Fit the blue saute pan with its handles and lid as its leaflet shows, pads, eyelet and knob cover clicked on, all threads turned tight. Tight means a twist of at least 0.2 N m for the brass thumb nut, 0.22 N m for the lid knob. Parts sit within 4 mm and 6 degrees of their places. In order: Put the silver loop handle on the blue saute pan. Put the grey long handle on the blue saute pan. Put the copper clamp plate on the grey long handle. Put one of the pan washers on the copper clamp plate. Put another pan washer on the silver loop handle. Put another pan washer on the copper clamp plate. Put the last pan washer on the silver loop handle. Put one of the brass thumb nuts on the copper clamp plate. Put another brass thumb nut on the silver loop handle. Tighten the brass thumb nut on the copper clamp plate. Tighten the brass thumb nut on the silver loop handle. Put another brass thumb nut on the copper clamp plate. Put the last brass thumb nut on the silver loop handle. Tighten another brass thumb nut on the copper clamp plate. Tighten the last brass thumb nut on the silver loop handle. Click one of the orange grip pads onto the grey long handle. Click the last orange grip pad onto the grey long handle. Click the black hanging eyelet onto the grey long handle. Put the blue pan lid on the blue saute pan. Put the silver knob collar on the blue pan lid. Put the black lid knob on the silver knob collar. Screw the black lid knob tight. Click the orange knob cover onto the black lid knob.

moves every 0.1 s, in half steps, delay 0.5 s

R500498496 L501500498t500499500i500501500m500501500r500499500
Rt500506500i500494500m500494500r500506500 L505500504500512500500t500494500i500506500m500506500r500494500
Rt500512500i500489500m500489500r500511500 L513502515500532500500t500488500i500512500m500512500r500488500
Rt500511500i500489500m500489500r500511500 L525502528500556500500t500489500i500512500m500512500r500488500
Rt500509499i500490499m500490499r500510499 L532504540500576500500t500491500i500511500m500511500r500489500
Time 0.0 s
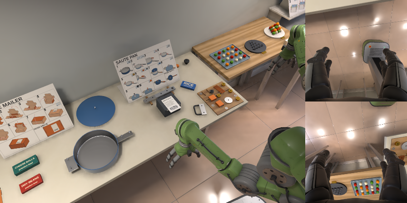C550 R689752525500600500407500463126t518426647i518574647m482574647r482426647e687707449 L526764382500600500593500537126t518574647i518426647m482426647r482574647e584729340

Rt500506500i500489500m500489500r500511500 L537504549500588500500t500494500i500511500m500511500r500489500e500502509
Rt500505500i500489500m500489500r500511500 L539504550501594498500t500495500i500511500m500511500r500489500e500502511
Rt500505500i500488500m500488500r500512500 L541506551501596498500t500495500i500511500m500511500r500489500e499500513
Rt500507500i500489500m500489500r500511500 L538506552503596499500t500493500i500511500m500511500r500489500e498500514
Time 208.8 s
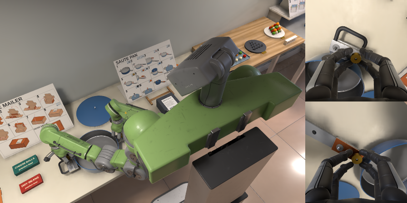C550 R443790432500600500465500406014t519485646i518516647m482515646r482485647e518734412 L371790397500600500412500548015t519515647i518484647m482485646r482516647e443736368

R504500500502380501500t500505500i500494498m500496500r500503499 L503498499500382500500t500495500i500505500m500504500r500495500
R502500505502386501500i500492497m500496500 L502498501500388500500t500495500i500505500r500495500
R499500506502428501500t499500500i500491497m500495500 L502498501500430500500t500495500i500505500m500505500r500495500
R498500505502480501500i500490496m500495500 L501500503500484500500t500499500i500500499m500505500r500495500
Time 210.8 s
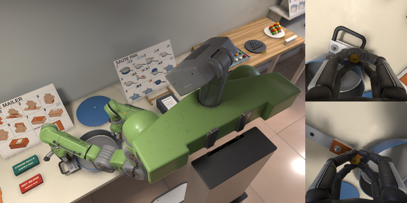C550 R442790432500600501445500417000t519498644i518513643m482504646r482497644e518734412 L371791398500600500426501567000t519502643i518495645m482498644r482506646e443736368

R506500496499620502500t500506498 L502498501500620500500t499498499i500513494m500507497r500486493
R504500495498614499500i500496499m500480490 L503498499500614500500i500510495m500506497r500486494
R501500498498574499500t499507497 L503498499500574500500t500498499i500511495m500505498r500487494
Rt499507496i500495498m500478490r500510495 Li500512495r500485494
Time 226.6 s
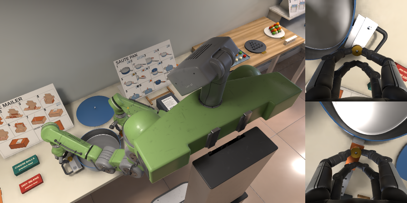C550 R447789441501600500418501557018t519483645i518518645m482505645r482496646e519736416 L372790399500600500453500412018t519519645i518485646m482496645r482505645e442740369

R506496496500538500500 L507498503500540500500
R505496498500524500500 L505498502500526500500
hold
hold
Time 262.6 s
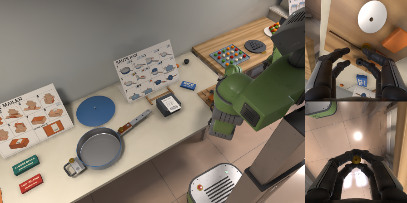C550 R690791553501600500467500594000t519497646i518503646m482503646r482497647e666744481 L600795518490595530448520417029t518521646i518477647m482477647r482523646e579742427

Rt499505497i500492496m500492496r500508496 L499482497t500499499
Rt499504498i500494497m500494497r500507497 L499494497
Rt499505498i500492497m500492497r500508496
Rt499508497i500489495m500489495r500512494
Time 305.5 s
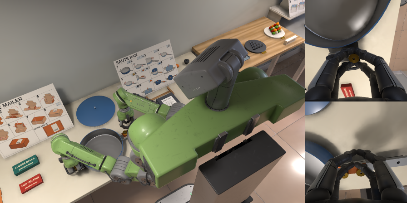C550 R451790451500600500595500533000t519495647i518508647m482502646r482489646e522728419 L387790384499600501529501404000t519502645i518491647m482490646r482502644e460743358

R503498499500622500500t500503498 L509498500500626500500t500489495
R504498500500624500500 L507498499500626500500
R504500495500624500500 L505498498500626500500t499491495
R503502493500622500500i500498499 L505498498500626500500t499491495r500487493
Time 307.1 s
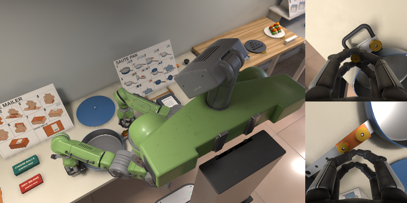C550 R451790451500600500400500509000t518495646i518508646m482502646r482489646e522732419 L388790384500600500513500599000t519502646i518496646m482495644r482502645e461728358

R502498496500504500500 L502498496
Rr500502499
R502498496500492500500i500497499 L502498496501494503500i500516492
R503500497500452500500t500499499i500500499m500500499r500500499 L502498496501452503500t499496497i500509495m500505498r500494496
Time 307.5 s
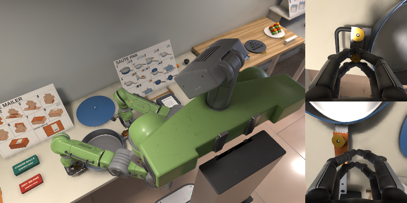C550 R451790451500600500440500580000t518495646i518508646m482502646r482490646e521732419 L388790384500600500582500557000t519502646i518496646m482495644r482502645e461725358

R503500497502408501500t500492500i500506500m500507500r500497500 L502498496500408500500t499505500i500498499m500497501r500505500
R503498499502384501500t500489501i500509501m500512501r500496501 L502498496500386500500t499510500i500489500m500491502r500513502
R503496499500380500500t500491501m500511501r500496501 L502498496500380500500t500511501i500486502m500490503r500515503
R504498500500380500500 L503498499500380500500t500509501i500486502m500491502r500515503
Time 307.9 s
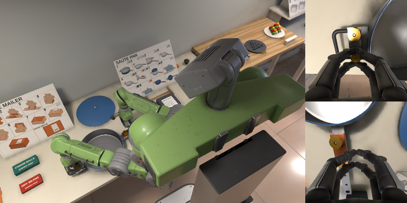C550 R451789451500600500444500583000t518495646i518508646m482503646r482490646e521732419 L388790384500600500585500552000t519502646i518496646m482495644r482502645e461725358

R509502500500380500500t500493502i500501500e501502503 L504498502500380500500t500506501i500493502m500496501r500511502e497510503
R509504500500380500500t500491503 L504496502500380500500t500501500i500498500m500499500r500505501
R508502497500380500500t500491503 L504496500500380500500t500499500i500501500r500499500
R505498498500378500500 L503496499500380500500r500496500
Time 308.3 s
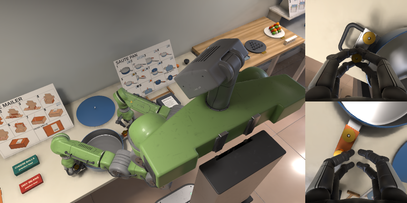C550 R450789451499600500405499531008t519490645i518514646m482510646r482487646e522732419 L388790383500600500537500593002t518510646i518493645m482490645r482507645e461727357

R503498499500378500500t500499500 L503500499500380500500
R503500499502380501500t500503500i500498500 L501500498500380500500t500499500i500501500
R503500499502380501500t500503499i500498500 L503498499500380500500
R507502499501380498500 L504498500500380500500
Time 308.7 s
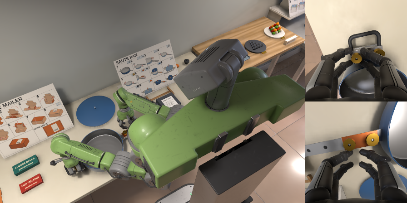C550 R451790451499600500415499448015t518485646i518516647m482515647r482485647e522731419 L388790384500600500452500588018t519517647i518483647m482484647r482519647e461730357

R512502503501380498500i500493499 L504496500500380500500
R514502502500380500500i500494499 L505496498499380502500m500503499r500500499
R509502500502378501500t500502500i500497500m500497500r500503500 L503496499499380502500t500497500i500503500m500503499r500496499
R503500499502378501500t500504500i500495500m500495500r500505500 L500498500500380500500t500495500i500505500m500503499r500494500
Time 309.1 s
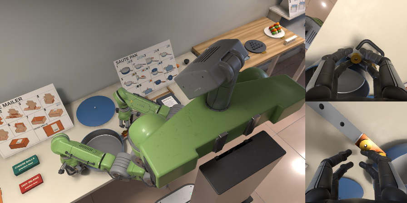C550 R450789451499600500486500401020t518483647i518519648m482515647r482485647e522731419 L387790383500600500402500519015t519515647i518484647m482484647r482515647e460734358

R498498499500388500500t500504500m500495500r500505500 L498500499503388499500t500495500i500505500r500500501
R501500498500430500500t500505500i500495500m500496500r500505500 L499500497500430500500t500495500i500505500m500502499r500502500
R504500500500482500500t500504500i500495500m500497501r500505500 L503498497500482500500t500495500i500505500
R506500501501544503500t500504500m500497501r500505500e499502502 L506498501500544500500t500495500i500506500e500486500
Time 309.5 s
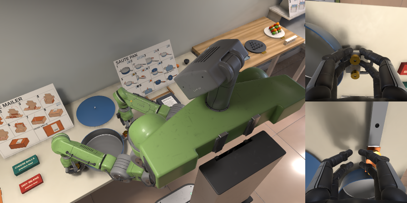C550 R451790451500600499566500425012t518485646i518513646m482515647r482485647e522730419 L388790384499600500422499437014t519515647i518485647m482481647r482515647e461737358

R506500501501592503500t500504500i500497500r500505500 L504498500500592500500t500499499i500503499m500503499r500496499
R504498500500614500500t500501500i500498499m500498499r500503499 L504498500500614500500t500495497i500508496m500510497r500489497
R503498499500620500500t500505498i500492497m500492496r500508496 L505498498500620500500
R503496499500620500500t500504498i500493497m500492497r500507497 L504498495500622500500t500496499i500505498m500506499r500495499
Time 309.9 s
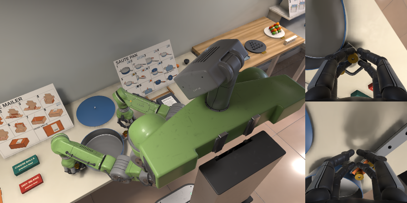C550 R450789450500600500598500479001t518490646i518508646m482507646r482491647e521728419 L387790384500600500474500403003t519509647i518490647m482482647r482513647e460740358

R503498497500620500500 L504498495499624502500
R503496497500620500500 L506498496499622502500
R503496497500620500500 L506498496500622500500m500504498
R503498497500620500500 L505498493500622500500t500497499i500504498
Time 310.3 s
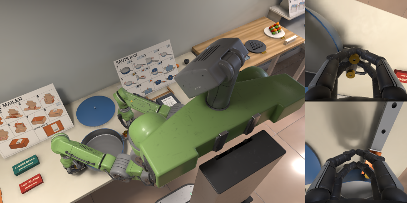C550 R451790451500600500566500425000t518492647i518506647m482506647r482493647e522729419 L387790384500600500422500437000t519506646i518494646m482485646r482509646e460737358

R503498497500620500500m500494497r500506497 L505500493500622500500
R503498497500620500500 L504500495499622502500t500498498r500492497
R503498499499620502500t500503498i500495498 L504500495499622502500
R503498499499620502500m500495497e499502502 L504502495497622501500e499476502
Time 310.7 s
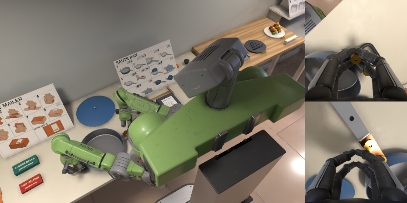C550 R451790451500600500484500401000t518492647i518505647m482505647r482493647e522730419 L387790384499600500402499520000t519506647i518493647m482487646r482512647e461734358

R504498500500620500500 L502500495497622501500t500496498i500507497m500503499r500490496
R503496499500620500500 L503498497500622500500t500491496i500513494m500509497r500484493
R503498499500620500500m500495498r500505498 L503498499500622500500t500489495i500516492m500512495r500482492
R503498499500620500500 L504498500500622500500m500509496
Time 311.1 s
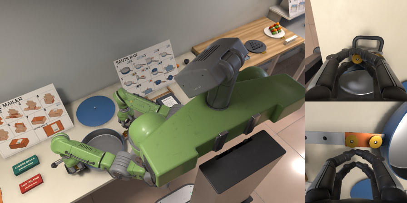C550 R451790451500600500414500448000t518492647i518505647m482505647r482493647e521730419 L387790384500600501452499588000t519506646i518493646m482489645r482515648e461731358

R504498500500612500500 L507498499500616500500r500487494
R505498498500572500500t500503499i500496498 L512498499500574500500i500517492
R507498499m500495498 L510498498500530500500
R505496498501504503500
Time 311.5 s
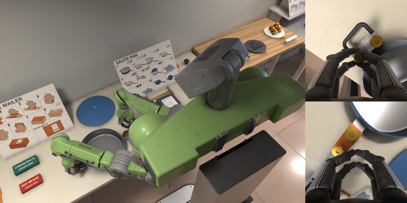C550 R451790451500600500405500533000t518492646i518505647m482506646r482493647e522731419 L387790384500600500536500593000t520504645i518493646m482494643r482507645e461727357

hold
R503498499r500504498 L507500499
R503498499500492500500m500496498 L507500499500492500500r500489495
R504498500500454500500t500500499i500500499m500500499r500500499 L507500499500454500500t499496498i500511494m500504498r500494497
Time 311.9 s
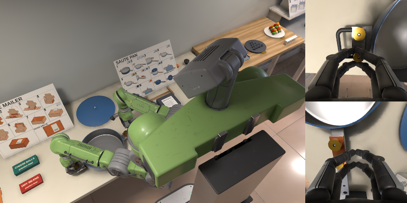C550 R451790451500600500444501583000t518492646i518505646m482506647r482493647e521731419 L387790384499600500585500553000t520503645i518493646m482494643r482505644e461724357

R504498500500412500500t500495500i500507500m500507500r500494500 L507500499500410500500t499505500i500501498m500497501r500503500
R503498499500390500500t500492500i500511500m500511500r500490500 L505500498500388500500t499510501i500493500m500493503r500510502
R503498499500386500500 L504500500501382498500t499509501i500492501m500493503
R503498499500386500500 L502498501501382498500t499508501r500513504
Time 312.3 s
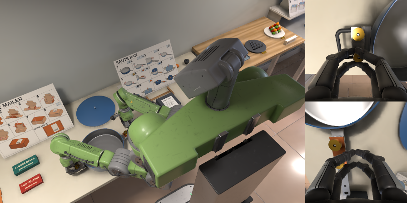C550 R451790451499600500444500583000t518492646i518505646m482506647r482493647e522732419 L387790384500600500585500552000t520503645i518493646m482494643r482505644e461724357

R503500499500384500500m500502500r500498500 L501500503500382500500t499505501i500496501r500512503
R504502500500384500500 L499498502499382502500r500512503
R504502500502386501500t500497501m500499500r500501500 L497496501499382502500t499501500r500512503
R502498501502386501500t500500501 L500496500500382500500t500499500r500507502
